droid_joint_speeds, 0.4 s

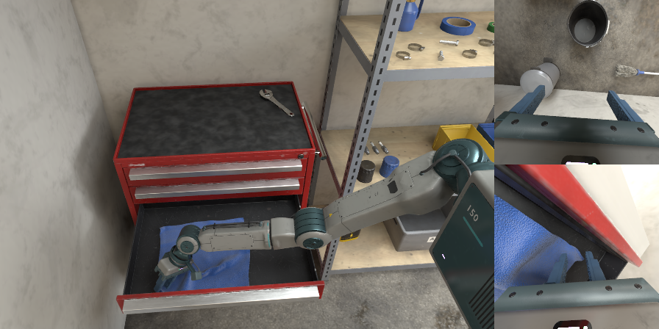R joints 47 8 35 25 -54 35, 841 -288 695, 50 22 -84, 61 59 52, 32. L joints 48 0 68 0 -116 0, 724 240 870, 0 0 -100, 0 100 0, 110. Torso joints 704. Camera 615 338 1779, -6 -74 -68, -100 8 0

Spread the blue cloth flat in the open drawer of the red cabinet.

[-0.39, 0.07, 0.80, -0.59, -0.44, 0.66, 0.71, 0.00, 0.00, 0.00, 0.00, 0.00, 0.00, 0.00, 0.000]
